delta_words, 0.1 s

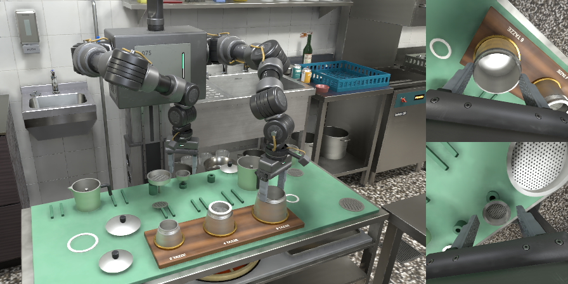R -91 654 1191, 0 100 0, -100 0 8, 69. L 196 615 994, 0 100 0, -68 0 -73, 83. Base. Camera 727, 1 41 91, 100 -3 0

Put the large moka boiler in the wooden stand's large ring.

R down 5 tipaway 0 L down 2 cw 9 close 13 B500500500
